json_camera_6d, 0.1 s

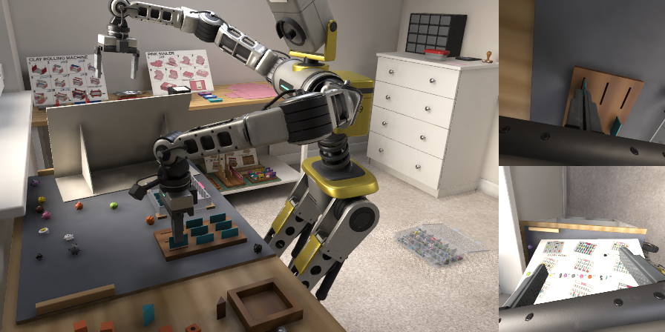R -434 -299 1368, -15 93 34, 75 -11 65, 110. L -160 156 937, -1 93 37, -42 -34 84, 1. Base. Camera 551, 1 -93 -37
{"right": {"position": [-0.434, -0.299, 1.368], "rotation": [-0.645, -0.349, 0.680, 0.749, -0.115, 0.652], "gripper": 0.110}, "left": {"position": [-0.160, 0.156, 0.937], "rotation": [-0.909, 0.150, -0.388, -0.416, -0.342, 0.842], "gripper": 0.001}, "base": [0.000, 0.000, 0.000]}

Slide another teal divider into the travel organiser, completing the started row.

{"right": {"position": [-0.434, -0.299, 1.368], "rotation": [-0.645, -0.349, 0.679, 0.749, -0.115, 0.653], "gripper": 0.110}, "left": {"position": [-0.159, 0.134, 0.931], "rotation": [-0.909, 0.150, -0.389, -0.417, -0.342, 0.842], "gripper": 0.000}, "base": [0.000, 0.000, 0.000]}
